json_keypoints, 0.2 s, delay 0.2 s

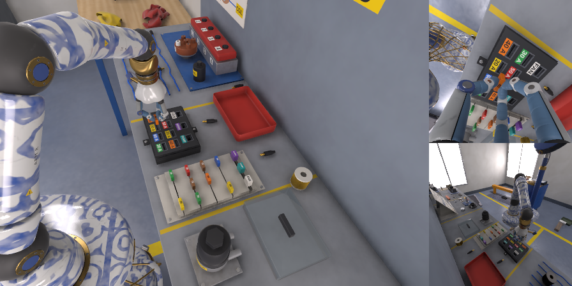R 306 408 95, 3 -1 -100, 97 24 2, 3, tips 0 -11 144, 4 7 142, -5 7 143. Camera 384 -188 677, 13 62 -77, 99 -14 5
{"arm": {"points": [302.8, 408.5, 215.2, 294.8, 404.9, 95.0, 316.9, 410.3, 95.5], "thumb": [0.0, -10.9, 144.4], "index": [4.4, 7.3, 142.1], "middle": [-4.8, 7.2, 142.5]}}

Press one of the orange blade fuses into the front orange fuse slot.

{"arm": {"points": [292.1, 457.5, 207.9, 260.4, 449.0, 87.0, 330.3, 466.1, 88.8], "thumb": [0.0, 28.2, 110.4], "index": [-32.1, -18.3, 92.5], "middle": [32.9, -18.4, 92.7]}}
